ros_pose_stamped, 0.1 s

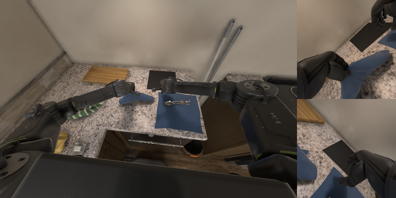R 590 -39 1012, 12 2 -99, 99 9 12, 35, tips 12 16 104, 18 63 105, 3 63 105, -10 63 102, -23 66 92. L 531 153 1030, 10 0 -99, -99 1 -10, 0, tips 13 -38 103, 17 -49 105, 4 -46 104, -11 -43 102, -23 -44 92. Base. Head 6 54. Camera 127 8 1541, 58 6 -81, 10 -100 0
right_pose: {position: {x: 0.5904, y: -0.0394, z: 1.0120}, orientation: {x: 0.673, y: 0.737, z: 0.046, w: 0.039}}
right_gripper: {position: 0.0346}
right_thumb: {thumb_x: 0.0124, thumb_y: 0.0160, thumb_z: 0.1042}
right_index: {index_x: 0.0176, index_y: 0.0632, index_z: 0.1052}
right_middle: {middle_x: 0.0033, middle_y: 0.0632, middle_z: 0.1053}
right_ring: {ring_x: -0.0104, ring_y: 0.0634, ring_z: 0.1024}
right_little: {little_x: -0.0231, little_y: 0.0655, little_z: 0.0921}
left_pose: {position: {x: 0.5310, y: 0.1526, z: 1.0303}, orientation: {x: -0.704, y: 0.708, z: -0.037, w: 0.034}}
left_gripper: {position: 0.0000}
left_thumb: {thumb_x: 0.0130, thumb_y: -0.0376, thumb_z: 0.1027}
left_index: {index_x: 0.0171, index_y: -0.0487, index_z: 0.1052}
left_middle: {middle_x: 0.0040, middle_y: -0.0464, middle_z: 0.1045}
left_ring: {ring_x: -0.0109, ring_y: -0.0426, ring_z: 0.1019}
left_little: {little_x: -0.0230, little_y: -0.0444, little_z: 0.0917}
base: {forward: 0.0000, left: 0.0000, turn_left: 0.000}
head: {pan: 0.100, tilt: 0.948}

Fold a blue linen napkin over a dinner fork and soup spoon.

right_gripper: {position: 0.0348}
right_thumb: {thumb_x: 0.0125, thumb_y: 0.0163, thumb_z: 0.1043}
right_index: {index_x: 0.0176, index_y: 0.0629, index_z: 0.1052}
right_middle: {middle_x: 0.0033, middle_y: 0.0629, middle_z: 0.1053}
right_ring: {ring_x: -0.0104, ring_y: 0.0635, ring_z: 0.1023}
right_little: {little_x: -0.0230, little_y: 0.0651, little_z: 0.0921}
left_pose: {position: {x: 0.5328, y: 0.1531, z: 1.0436}, orientation: {x: -0.700, y: 0.710, z: -0.057, w: 0.051}}
left_thumb: {thumb_x: 0.0156, thumb_y: -0.0580, thumb_z: 0.0917}
left_index: {index_x: 0.0168, index_y: -0.0347, index_z: 0.0990}
left_middle: {middle_x: 0.0042, middle_y: -0.0404, middle_z: 0.1014}
left_ring: {ring_x: -0.0109, ring_y: -0.0432, ring_z: 0.1019}
left_little: {little_x: -0.0229, little_y: -0.0450, little_z: 0.0917}
base: {forward: -0.0001, left: 0.0000, turn_left: 0.000}
